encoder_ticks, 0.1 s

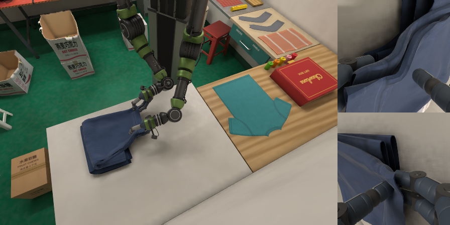R joints -72 14 44 -81 -100 -52, 389 59 55, 67 -32 -67, -55 41 -73, 0, tips 0 -8 142, 12 7 144, -12 7 144. L joints 15 -6 71 100 -59 70, 513 147 61, 48 -53 -70, 57 -42 71, 44, tips 0 30 145, 12 -30 146, -12 -30 146. Torso joints 758. Base. Camera 733 429 865, -46 -20 -87, -48 87 5
1224,2206,2552,1126,915,1461,0,0,-8,142,12,7,144,-12,7,144,2213,1981,2860,3188,1381,2840,44,0,30,145,12,-30,146,-12,-30,146,758,0,0,2048

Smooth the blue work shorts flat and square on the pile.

1223,2206,2552,1126,915,1461,0,0,13,129,12,-11,135,-12,-11,135,2219,1981,2856,3187,1375,2837,27,0,16,142,12,-19,144,-12,-19,144,758,0,0,2048
